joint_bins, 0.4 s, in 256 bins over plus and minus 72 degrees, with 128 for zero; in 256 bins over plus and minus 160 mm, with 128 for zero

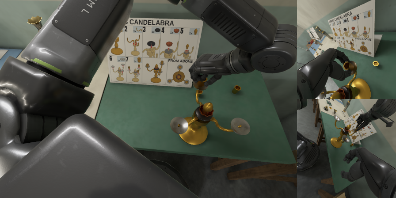R joints 105 79 -104 120 117 -60 -45, 353 -258 222, 0 0 -100, 21 98 0, 34, tips 14 23 124, 24 71 125, 7 71 125, -10 40 66, -21 39 59. L joints 115 7 -118 96 102 -101 164, 426 78 214, -1 1 -100, -11 -99 -1, 20, tips 14 -30 124, 24 -66 125, 6 -64 125, -10 -40 63, -21 -39 57. Torso joints 294. Base. Head 35 57. Camera 68 38 610, 41 32 -85, 58 -82 -2

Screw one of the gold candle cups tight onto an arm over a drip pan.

128 128 128 128 128 128 128 89 128 128 128 128 128 128 128 128 128 128 128 128 128 128 128 135 145 125 161 88 154 78 14 129 128 129 128 128 128 128 128 128 128 128 125 128 128 126 128 128 128 128 128 128
